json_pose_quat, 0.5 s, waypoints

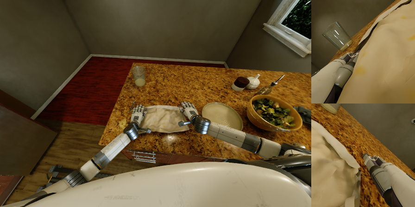R 464 -282 938, 24 -2 -97, 97 -9 24, 29, tips 55 104 74, 27 143 97, 5 153 102, -18 145 97, -40 123 85. L 536 38 868, 38 -10 -92, -89 23 -39, 30, tips 55 -104 75, 27 -143 97, 4 -154 101, -18 -145 97, -40 -123 85. Base. Head -9 53. Camera 122 -12 1598, 59 -9 -80, -16 -99 0
{"right": {"position": [0.464, -0.282, 0.938], "rotation": [0.088, 0.732, 0.670, 0.085], "gripper": 0.029, "thumb": [0.055, 0.104, 0.074], "index": [0.027, 0.143, 0.097], "middle": [0.005, 0.153, 0.102], "ring": [-0.018, 0.145, 0.097], "little": [-0.040, 0.123, 0.085]}, "left": {"position": [0.536, 0.038, 0.868], "rotation": [0.122, -0.602, 0.774, -0.157], "gripper": 0.030, "thumb": [0.055, -0.104, 0.075], "index": [0.027, -0.143, 0.097], "middle": [0.004, -0.154, 0.101], "ring": [-0.018, -0.145, 0.097], "little": [-0.040, -0.123, 0.085]}, "base": [0.000, 0.000, 0.000], "head": [-0.159, 0.926]}

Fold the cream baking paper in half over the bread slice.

{"right": {"position": [0.407, -0.291, 0.981], "rotation": [0.042, 0.742, 0.668, 0.042], "gripper": 0.028, "thumb": [0.055, 0.105, 0.074], "middle": [0.004, 0.153, 0.103], "ring": [-0.018, 0.144, 0.097]}, "left": {"position": [0.535, 0.039, 0.863], "rotation": [0.116, -0.604, 0.774, -0.149], "gripper": 0.026, "thumb": [0.056, -0.104, 0.075], "index": [0.026, -0.140, 0.100], "middle": [0.004, -0.150, 0.106], "ring": [-0.017, -0.143, 0.099]}, "head": [-0.161, 0.926]}
